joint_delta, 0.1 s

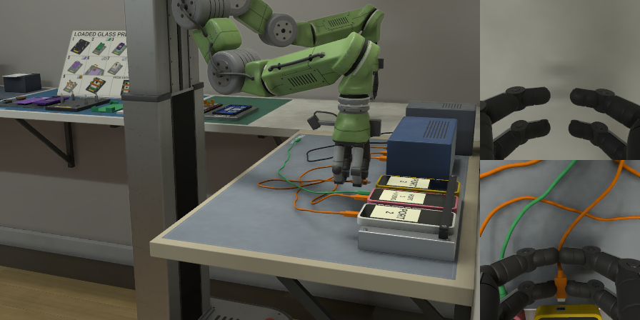R joints 19 7 16 82 131 133 21, 482 -337 883, 0 0 -100, -1 100 0, 0, tips 19 -7 130, 18 6 131, -18 12 130, -18 -11 130. L joints 41 -27 71 56 136 125 6, 365 440 920, 0 0 -100, -1 100 0, 18, tips 18 16 130, 18 -17 130, -18 -17 130, -18 17 130. Torso joints 810. Base. Camera 714 -1482 1251, -37 89 -26, 93 38 -2

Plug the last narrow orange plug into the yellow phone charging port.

R499506499494500500501500t500515489i500477483m500478485r500521485 L500500500500500500500499t500500500i500500500m500500500r500500500 B500500500
